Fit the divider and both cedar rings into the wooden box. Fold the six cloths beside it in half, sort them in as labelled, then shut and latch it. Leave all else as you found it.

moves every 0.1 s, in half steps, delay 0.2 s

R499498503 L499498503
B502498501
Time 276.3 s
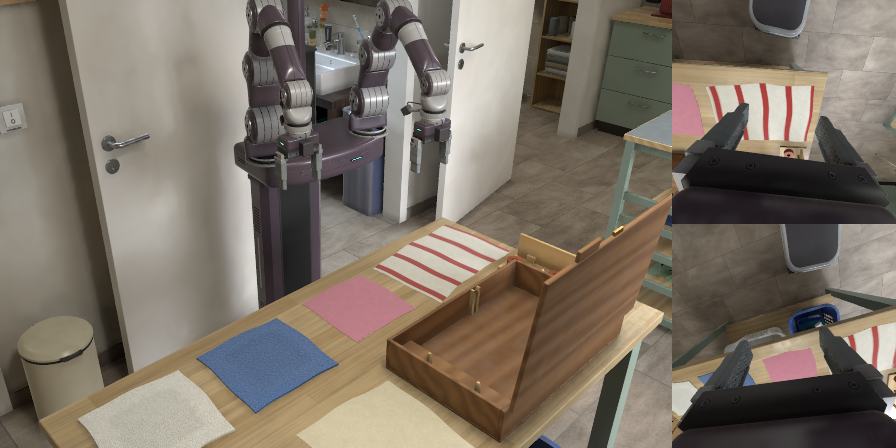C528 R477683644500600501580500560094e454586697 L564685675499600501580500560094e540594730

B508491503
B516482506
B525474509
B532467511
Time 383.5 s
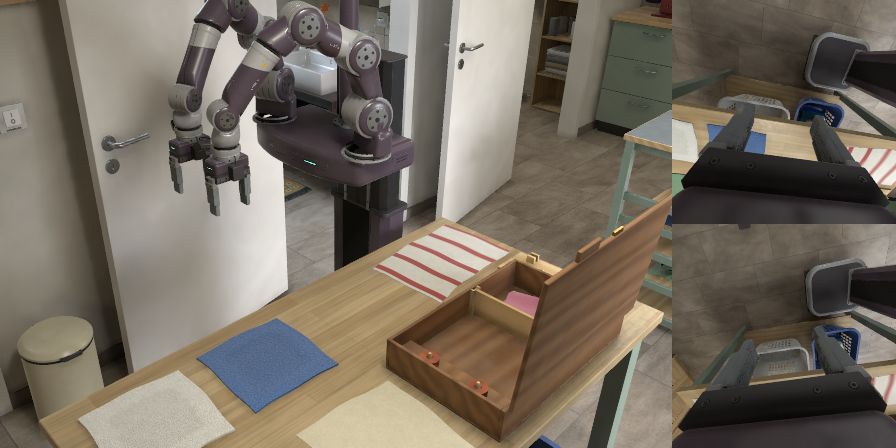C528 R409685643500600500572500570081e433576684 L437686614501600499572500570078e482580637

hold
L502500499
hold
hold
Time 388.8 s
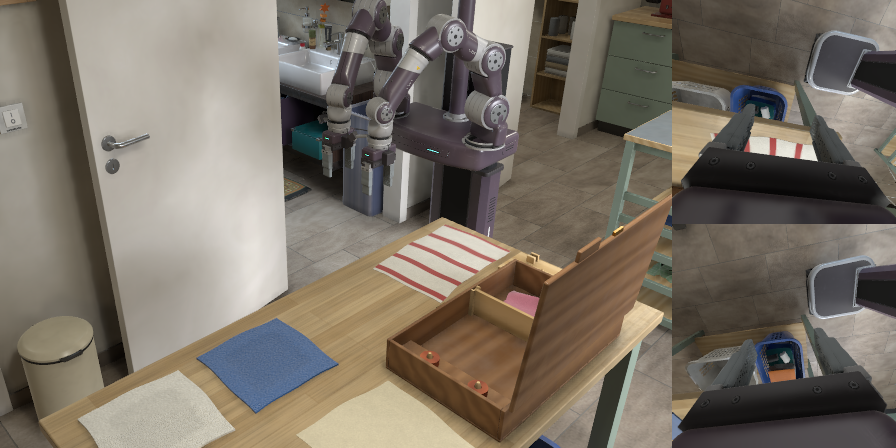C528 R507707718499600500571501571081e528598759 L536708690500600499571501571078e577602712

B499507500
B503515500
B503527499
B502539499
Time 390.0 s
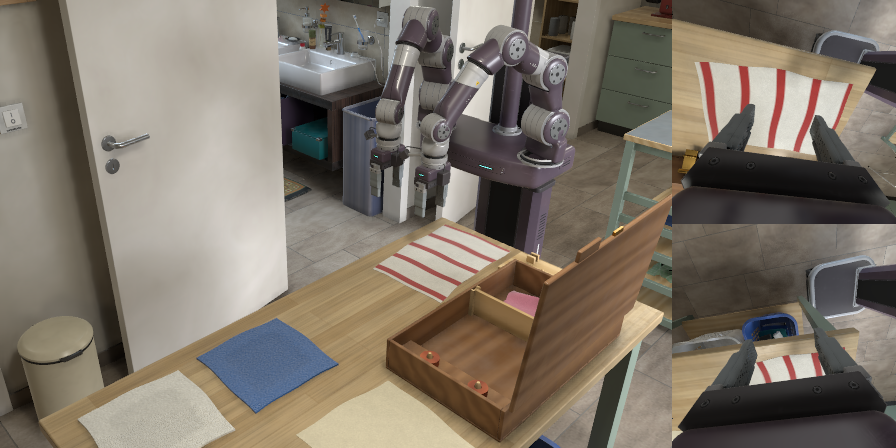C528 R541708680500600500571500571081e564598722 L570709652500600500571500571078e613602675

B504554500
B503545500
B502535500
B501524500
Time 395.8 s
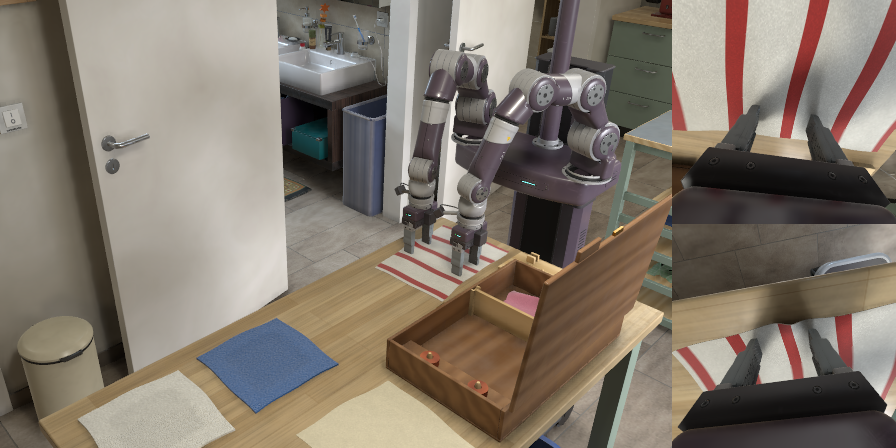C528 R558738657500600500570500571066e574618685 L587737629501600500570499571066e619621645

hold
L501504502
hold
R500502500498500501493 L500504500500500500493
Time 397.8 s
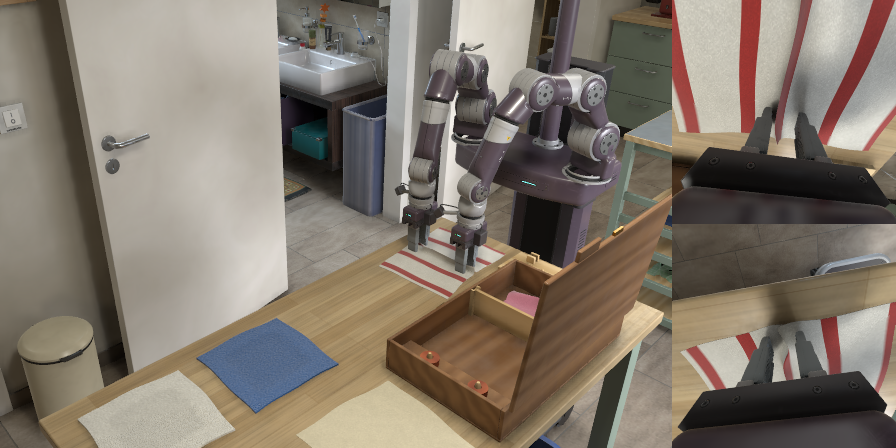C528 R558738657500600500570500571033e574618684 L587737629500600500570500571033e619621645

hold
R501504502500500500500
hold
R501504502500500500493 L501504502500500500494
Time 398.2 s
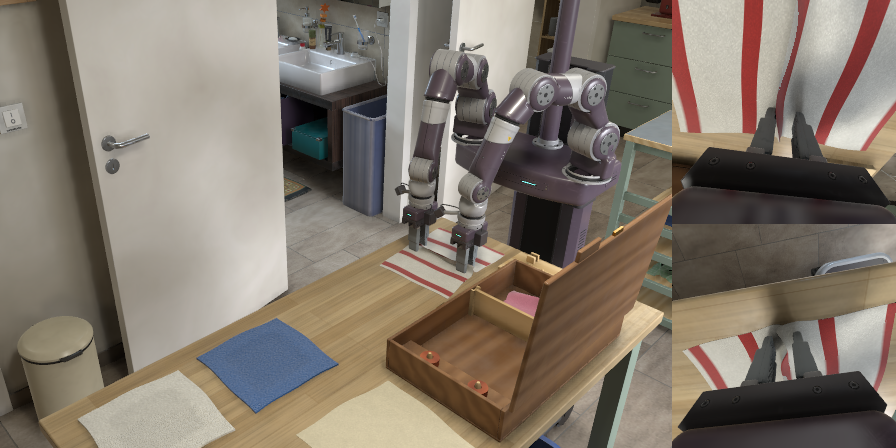C528 R558738657500600500570500571026e574618685 L587737629500600500570500571026e619621645

hold
hold
hold
R501504502500500500493 L500504500500500500492
hold
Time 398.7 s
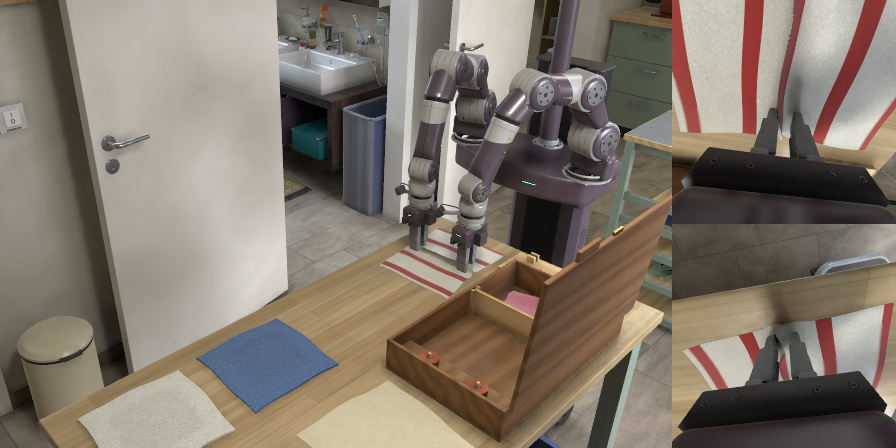C528 R558738657500600500570500571020e574618685 L587737629500600500570500571020e619621645

hold
hold
R501504502500500500494 L503504501498500501495
hold
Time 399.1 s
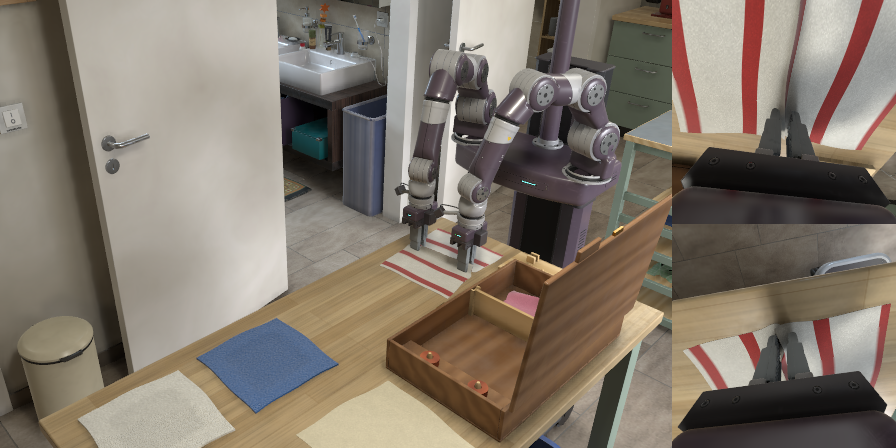C528 R558738657500600500570500571014e574618685 L587737629500600500570500571013e619621645

R501504502 L503504501500500500500
hold
R501504502500500500494
hold
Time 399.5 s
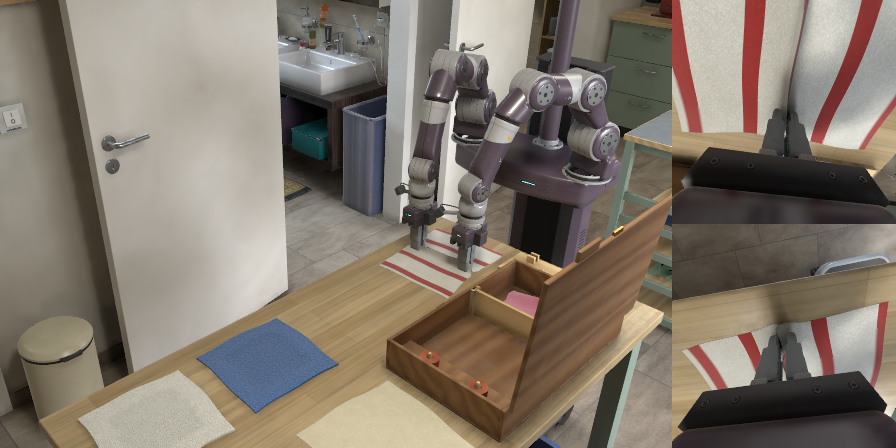C528 R558738657500600500570500571011e574618685 L586737629500600500570500571009e619621645

hold
R503504501
hold
hold
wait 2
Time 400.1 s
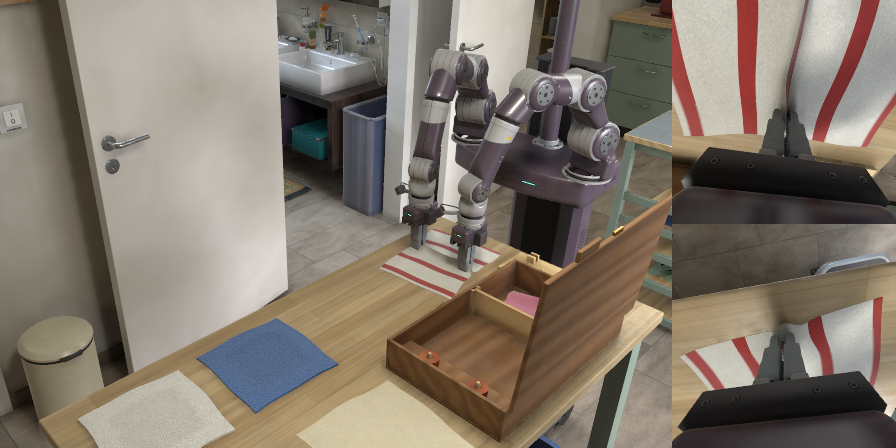C528 R558738656500600500570500571008e574618685 L586737629500600500570500571009e619621645

hold
hold
hold
hold
hold
L503506501
hold
L503504501
hold
hold
R502504504
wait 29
R501506502
hold
R502504504 L503506501
hold
hold
R501504502
L503504501
hold
hold
R502492504 L503492501
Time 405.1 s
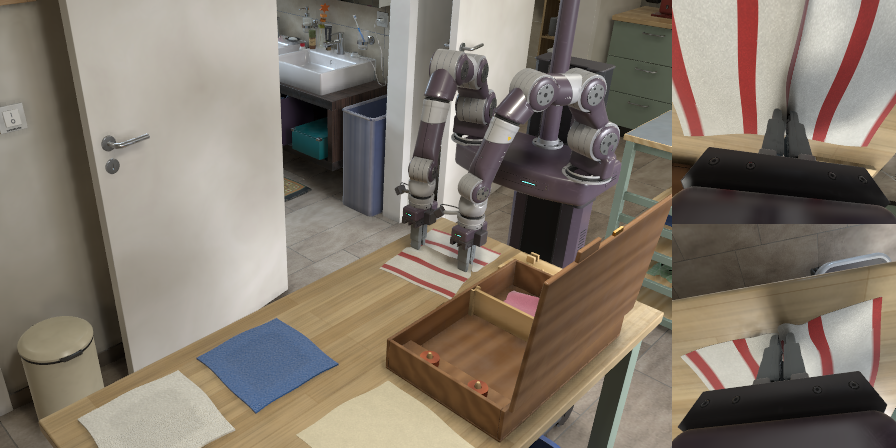C528 R558738656500600500570500571008e574618685 L586737629500600500570500571009e619621645

R502480504 L503480501
R502472504 L501472502500500500495
R503470501 L502468504
R503468501 L502468504
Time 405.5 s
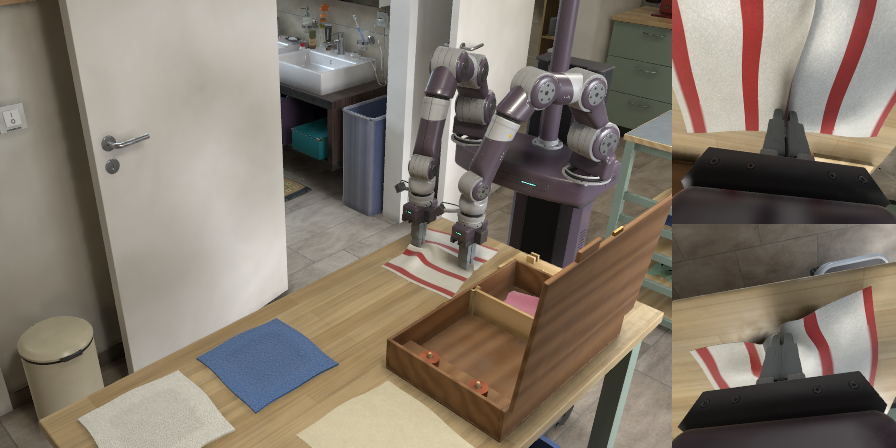C528 R558734657500600500570500571003e575615686 L587734629500600500570500571002e620618646

R501468502 L501468502
R502470504 L502470499
R501470502 L500470500
R503470501 L501470502
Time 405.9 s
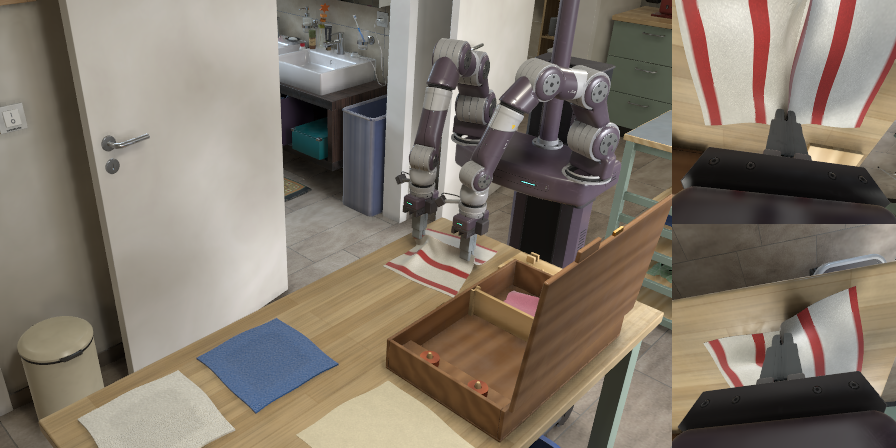C528 R558728657500600500570500571003e576611689 L587728629500600500570500571002e623614647

R501470502 L501468502
R501470502 L503468501
R501472502 L503472501
R503482501 L501482502
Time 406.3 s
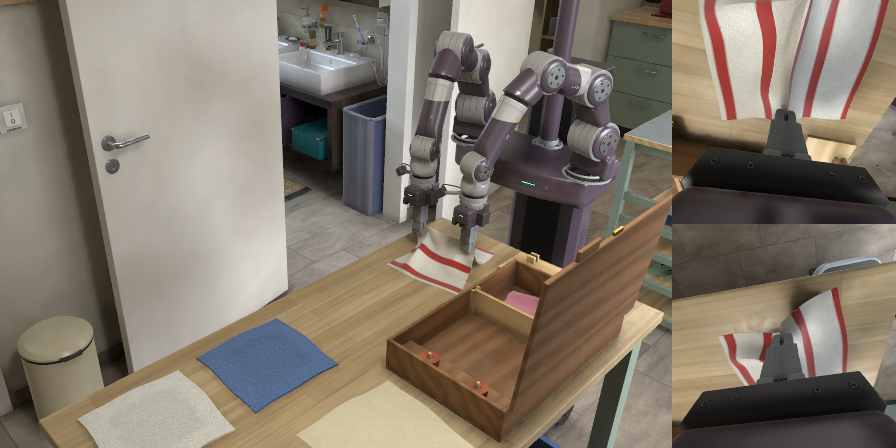C528 R558722657500600500570500571003e578607692 L587721629500600500570500571002e626610649

hold
hold
hold
R501498502
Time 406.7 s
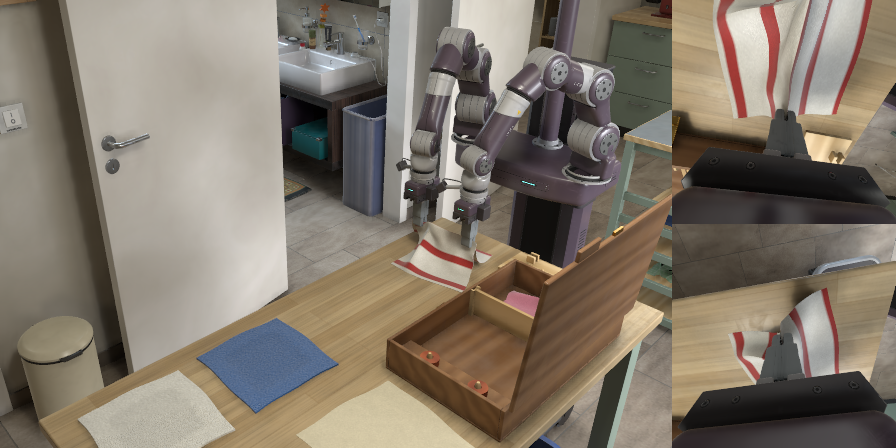C528 R558720657500600500570500571003e579606693 L587719629500600500570500571002e627609649

hold
R502496504
L504498503
hold
R503498501
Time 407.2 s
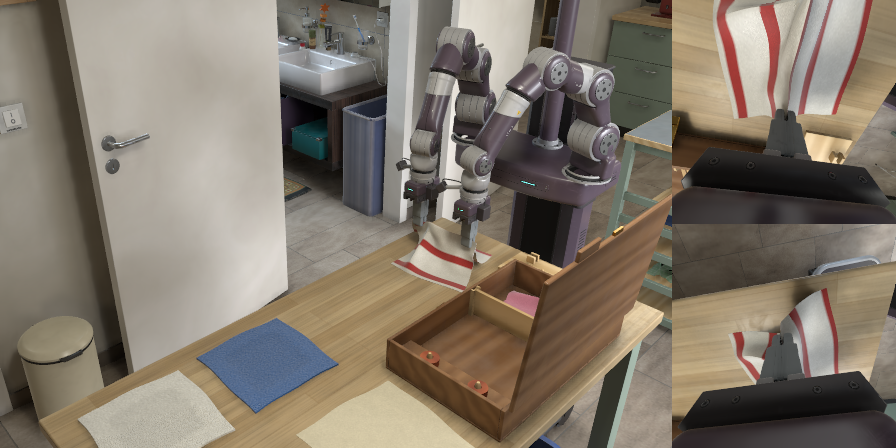C528 R558719657500600500570500571003e579605693 L587719629500600500570500571002e627609649

hold
hold
R501504502500500500525
R503508501498500501526
R505510497493500495500
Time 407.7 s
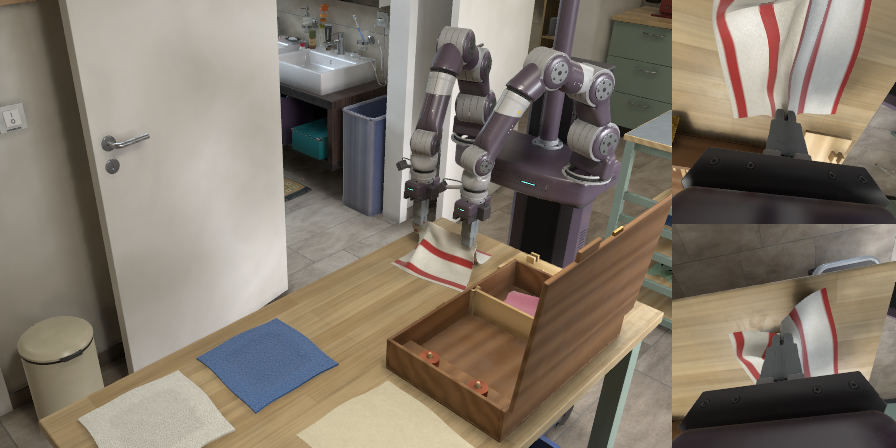C528 R558720657500600500570500571020e579606693 L587719629500600500570500571002e627609649

R508508494487500488500
R508506494484500486500
R510504493485498488500
R507502496
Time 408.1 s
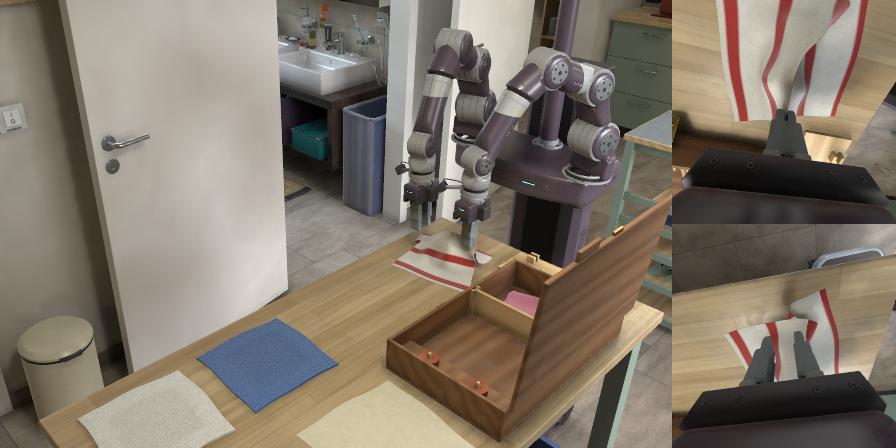C528 R559722656507599493570500571029e577607694 L587719629500600500570500571002e627609649

R504500498496500497500
hold
hold
hold
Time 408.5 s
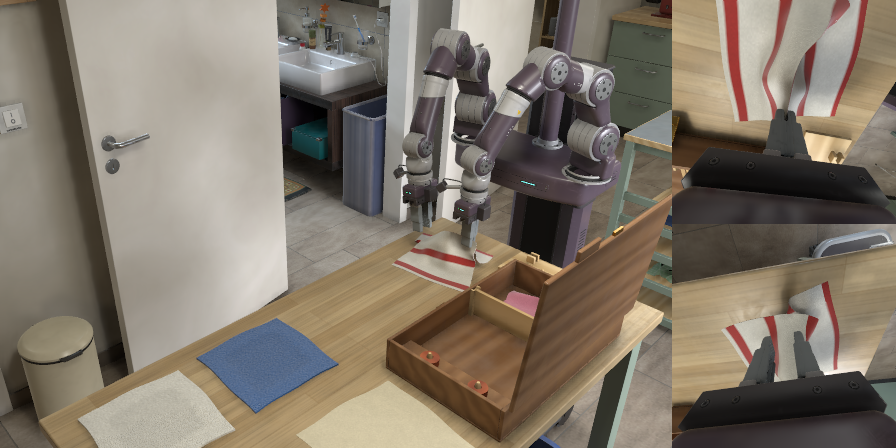C528 R560722655510599489570501571029e576607694 L587719629500600500570500571002e627609649

L513510513
L525522523
L531532529
L530536528
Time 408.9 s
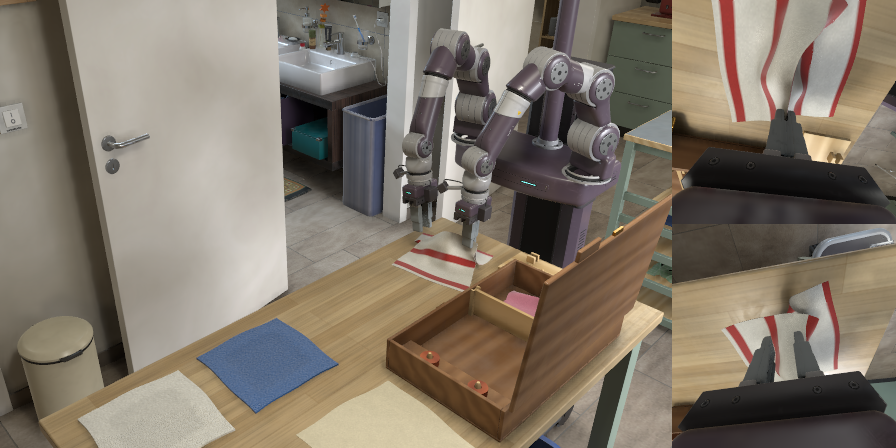C528 R560722655510599489570501571029e576607694 L589722631500600500570500571002e627609650

L525542523
L521542519500500500524
L511526512
hold
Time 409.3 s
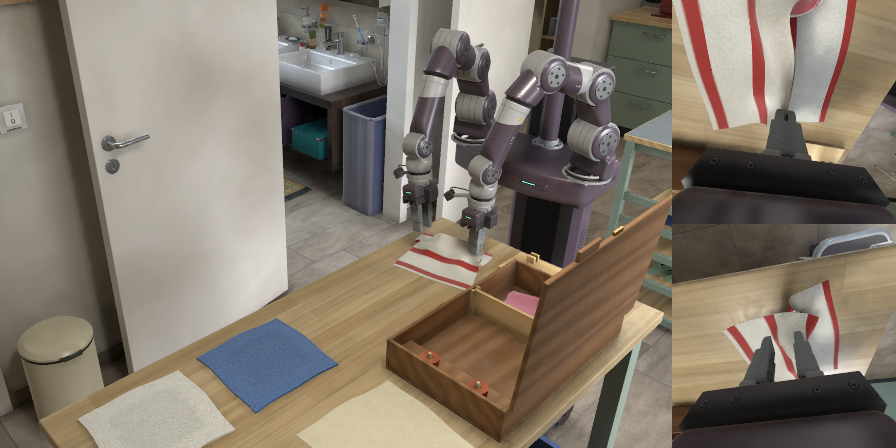C528 R560722655510599489570501571029e576607694 L594730636500600500570500571010e625612650

hold
L503492501
L502460504
L501430506
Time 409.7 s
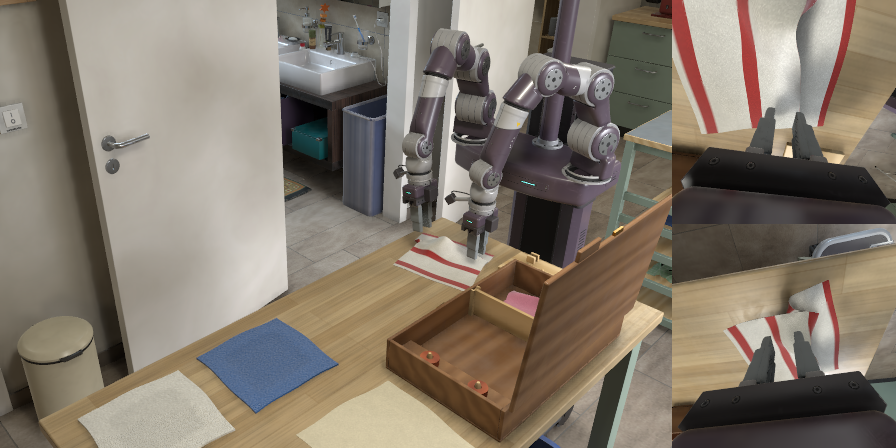C528 R560722655510599489570501571029e576607694 L595731637500600500570500571026e625613651

L502444504
hold
L501496502
hold
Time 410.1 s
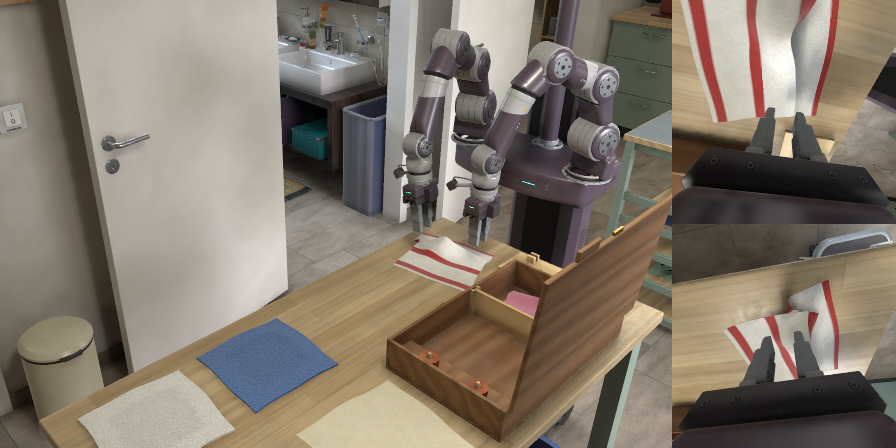C528 R560722655510599488570501571029e576607694 L595722637500600500570500571026e630606653

L500498500500502500500
R500496500 L499496498500514500500
R499494498501500502500 L496492497500528500500
R498492496 L496492496500536500500
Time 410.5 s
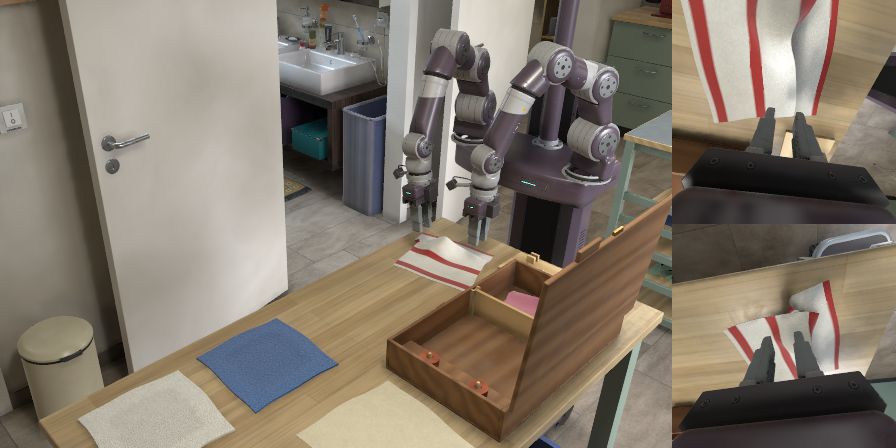C528 R560722655510599489570501571029e575607694 L594721637500600500573500569026e630606653

R497492495 L495492494500536500500
R497492495503502501500 L493492495498536501500
R497494495503502501497 L493490495498536501500
R497494495501500502500 L496490496500536500500
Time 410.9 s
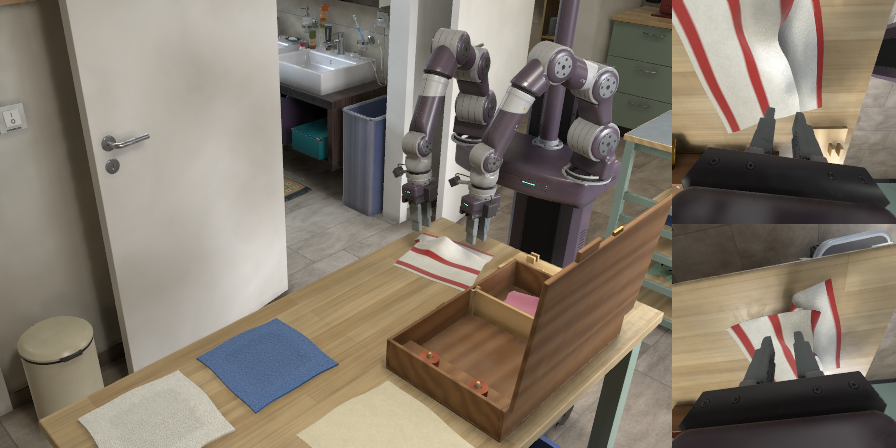C528 R559721653509599490570501571029e576607694 L593720636500600500588500547026e630606653

R498492496501500502500 L496492496499536498497
R498492496 L495492494499536498500
R497494495501500502500 L493492495500536500500
R496494496 L496492496500536500500
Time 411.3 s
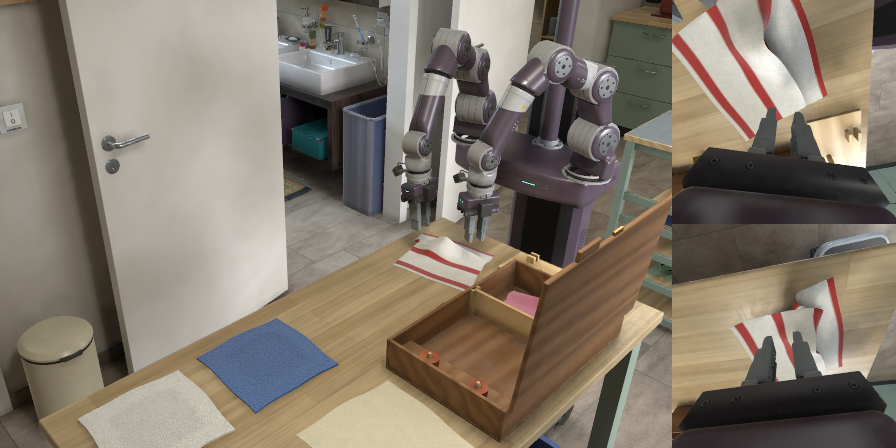C528 R558720652508599491571501571026e576607693 L591718634500600500598500522023e630606652

R497492495501502502497 L496492496500536500500
R498492496 L496492496500536500500
R498492496503500501500 L495492494498536501497
R496494497503500501500 L493492495498536501500
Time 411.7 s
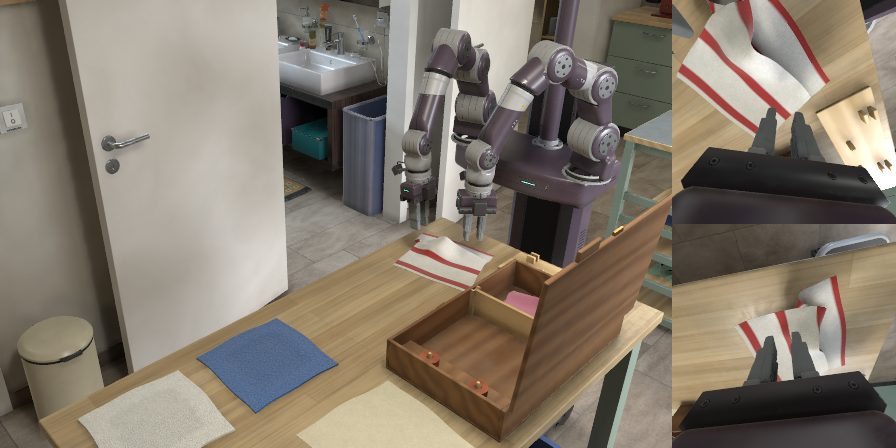C528 R557719651507599491571501570023e576606693 L590717633500600500600500496023e630605652

R496494496 L493492495500536500500
R497492495501500502500 L496492496500536500500
R497492495502500504497 L496490496500536500500
R497492495 L496490496500534500500
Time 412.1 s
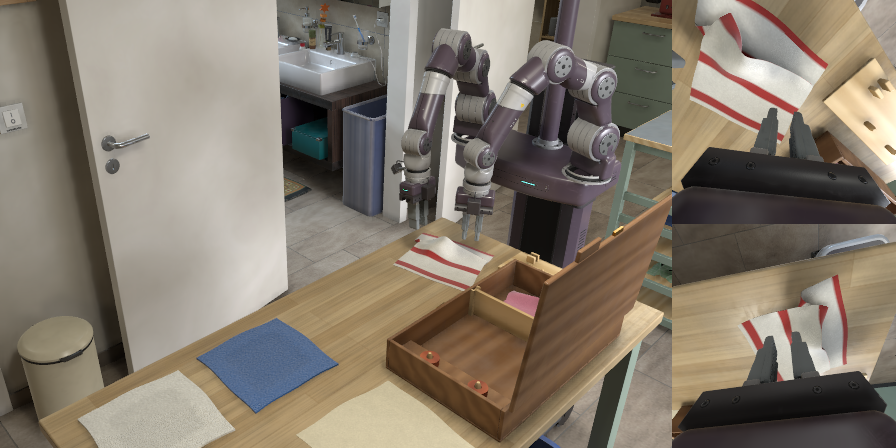C528 R556717650507600493571500570023e576607693 L588716632500600500595500469020e629605651

R497492495501502502500 L495492494499534498500
R497492495 L493492495499536498500
R498494496 L494492496498536501497
R498494496503500501500 L496492496498536501500
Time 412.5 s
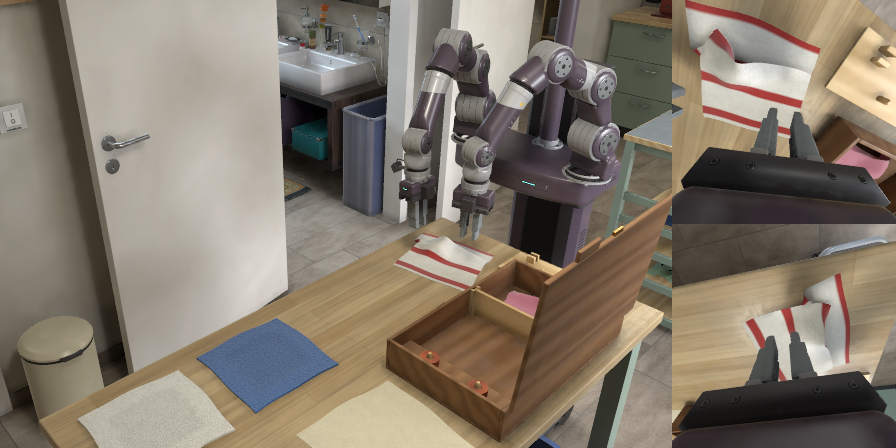C528 R555716648505600494572501570020e577607692 L587714630501600500584499445020e629605651

R498494496 L495492494500536500500
R497496495501500502500 L492496493500536500500
R496498493501500502500 L488500490500538500500
R495500494501500502500 L488504490500538500500
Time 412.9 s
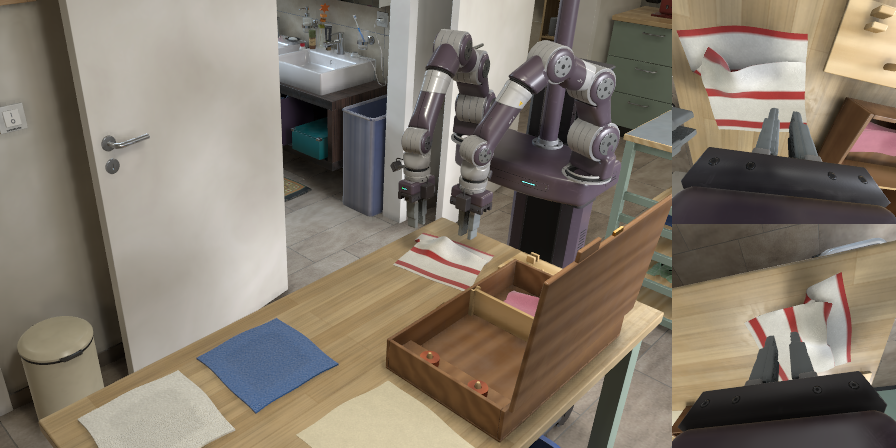C528 R554715647505600495572500570020e577607691 L585713629500600500566500425017e628605650

R496500496501500502500 L488504490500538500500
R497500495 L489502492498538501500
R497500495501500502500 L489502492498538501500
R496500496 L487502491500538500500
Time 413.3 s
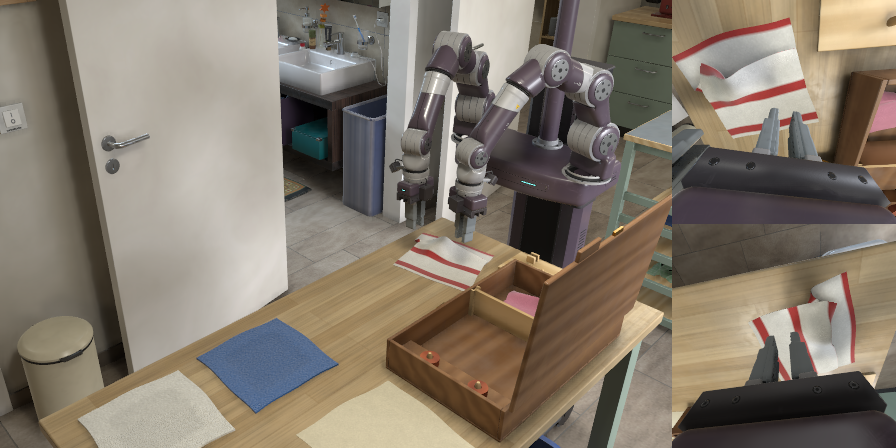C528 R553716646504600496572500570020e576608690 L582714627500600500543500410017e626607649

R496500496501500502500 L487502491500538500500
R496502496 L488504490500538500500
R497502495501500502500 L488502490497538499500
R497500495 L488502490498538501500
